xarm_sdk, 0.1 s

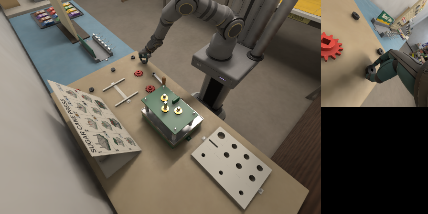R 292 -412 16, -1 0 -100, 26 -97 0, 13, tips 13 21 105, 13 56 105, 5 37 56. Base. Camera 804 285 718, -38 -40 -83, -71 70 -1
arm.set_servo_cartesian([292.3, -412.5, 15.9, 179.9, 0.4, 15.1])
arm.set_gripper_position(136)
arm.move_thumb(12.6, 20.7, 104.6)
arm.move_index(13.1, 55.8, 105.2)
arm.move_middle(5.1, 36.6, 55.7)
base.move(0.0, 0.0, 0.0)

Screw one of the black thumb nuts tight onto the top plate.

arm.set_servo_cartesian([292.9, -410.8, 31.5, 179.9, 0.4, 15.1])
arm.set_gripper_position(2)
arm.move_thumb(13.8, 34.6, 101.4)
arm.move_index(14.9, 42.1, 101.3)
arm.move_middle(5.0, 36.6, 54.0)
base.move(0.2, 0.2, 0.0)
